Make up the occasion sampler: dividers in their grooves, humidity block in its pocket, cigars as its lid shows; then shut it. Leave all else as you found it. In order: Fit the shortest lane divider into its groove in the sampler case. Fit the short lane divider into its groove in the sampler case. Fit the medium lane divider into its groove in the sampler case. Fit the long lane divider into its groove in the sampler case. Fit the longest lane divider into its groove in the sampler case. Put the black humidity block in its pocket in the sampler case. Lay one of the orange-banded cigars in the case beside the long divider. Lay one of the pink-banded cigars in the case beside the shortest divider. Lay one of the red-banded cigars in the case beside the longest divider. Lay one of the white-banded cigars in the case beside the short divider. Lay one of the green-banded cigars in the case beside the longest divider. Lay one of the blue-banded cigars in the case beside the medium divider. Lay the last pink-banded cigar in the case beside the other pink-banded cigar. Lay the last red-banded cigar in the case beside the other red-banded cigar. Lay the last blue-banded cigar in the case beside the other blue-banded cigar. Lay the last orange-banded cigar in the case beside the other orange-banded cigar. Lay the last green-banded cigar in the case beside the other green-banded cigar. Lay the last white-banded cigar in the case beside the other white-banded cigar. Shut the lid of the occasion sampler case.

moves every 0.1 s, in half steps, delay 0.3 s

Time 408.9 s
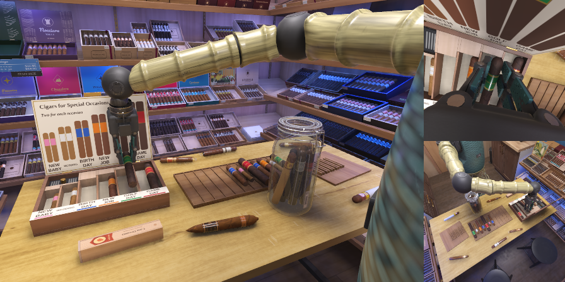C521 R433588435492598518592500540024e554501431

R506530498
R505526496
R505520496500500500510
R503512497500500500505
hold
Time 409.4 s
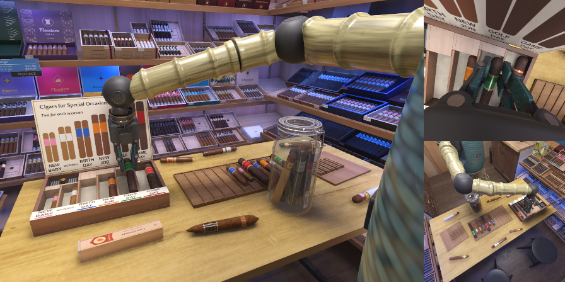C521 R434595435493598518592500540024e554504431

hold
hold
hold
R503480501
R512462504
R543462510497500499500e547484515
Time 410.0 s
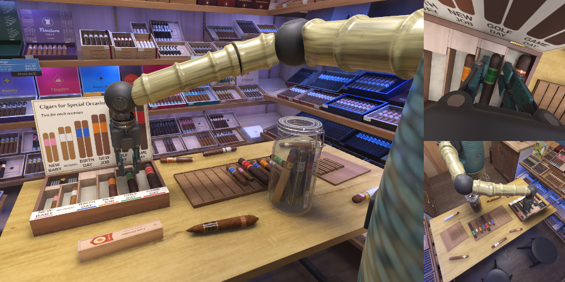C521 R434597434492598518592500540029e554505431

R578476515495500498500
R601492523492500497500
R608500524492500497497
R610504523492500497500
R610504523492500497500e601502514
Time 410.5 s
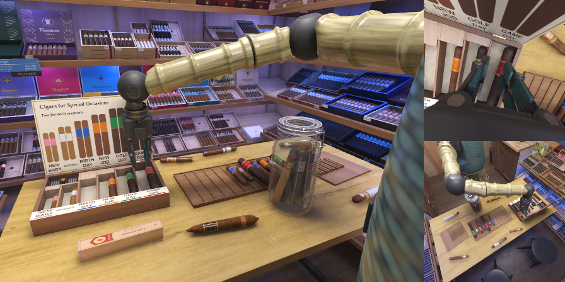C521 R449590438493599515592500540029e569501435

R610504523491498495500e602506509
R610506523491498495500e602508505
R608506524492500497500
R608504524492500497500
R608502524494500496500
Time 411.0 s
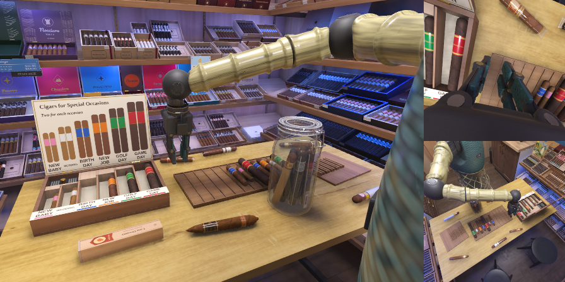C521 R478591444496600509591500541026e596501439

R607504522493500494500
R603510522491500495500
R594514521492498497500e578510485
R566524513e552520489
R535532507
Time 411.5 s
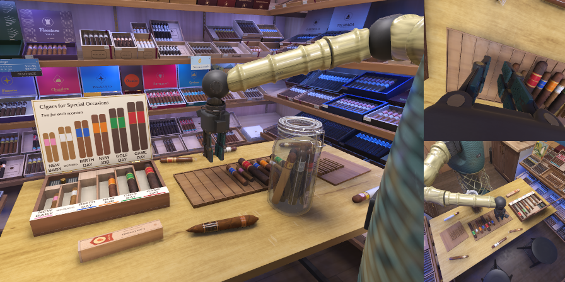C521 R504592451499600503591500541026e618501438

R512524502499500498500
hold
hold
hold
hold
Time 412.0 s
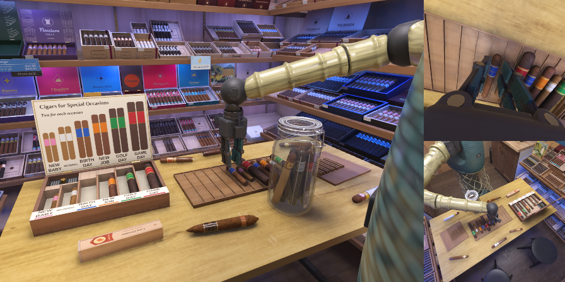C521 R516599454500600500591500542026e630505435

hold
R497498499
R497498499
hold
hold
R497506499503502492500
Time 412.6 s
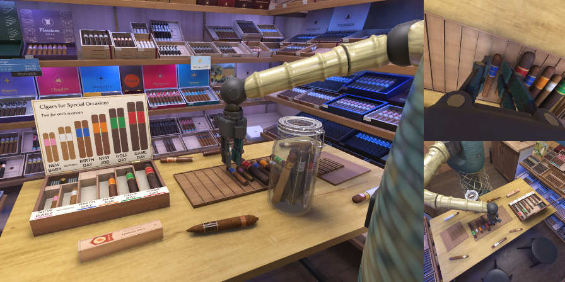C521 R516598454500600500591500542026e630504435

R497514497507502486500
R497522497506502484500
R499526498505502487500
R502524499503500492500
R500520500
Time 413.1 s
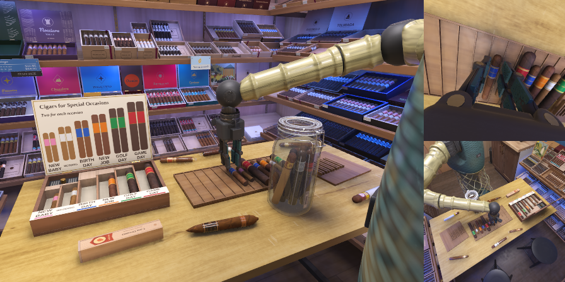C521 R516601453508600503591492540026e624504437

R500512500502500499500
hold
hold
R502498499500500500491
hold
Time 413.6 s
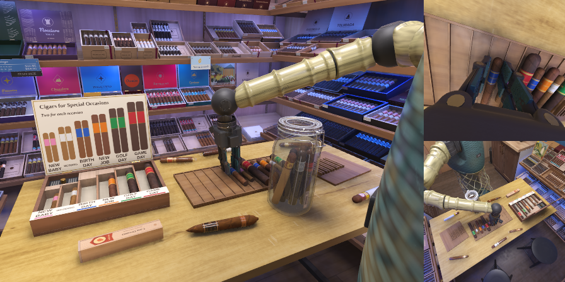C521 R516606454511599505591488540026e621505437

hold
hold
R497496499
R497480499500500500496
R497458497
R489436494
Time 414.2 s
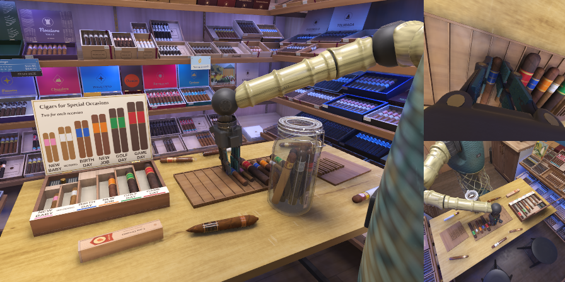C521 R516606454511599505591488540021e621505437

R476428490
R447440483503500501500e467484505
R419460473504500505500
R404480467505500507500
R397490465507500506500
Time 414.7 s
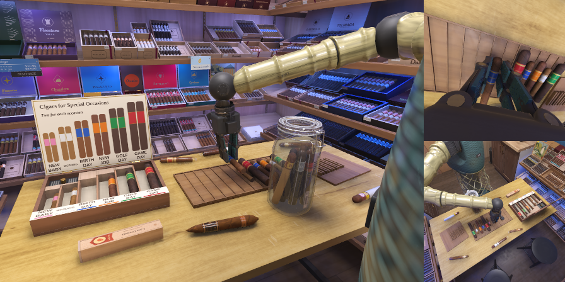C521 R512592452511599506591488540021e622500437

R396494463507500506500
R396494463506500508500
R396496463506500508500e415502499
R396496463506500508500e412508496
R396496463507498506500e410504492
